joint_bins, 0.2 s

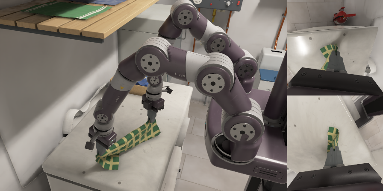R joints -19 52 -10 127 6 10 -51, 394 -72 116, 2 3 -100, -90 44 -1, 3. L joints 2 38 31 82 13 20 -118, 521 187 114, 18 -7 -98, 95 -24 19, 2. Torso joints 829. Base. Camera 162 770 812, 26 -80 -54, -95 -32 2

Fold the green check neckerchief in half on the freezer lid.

131 128 128 126 129 129 121 13 128 126 129 129 129 127 128 0 128 128 128 128
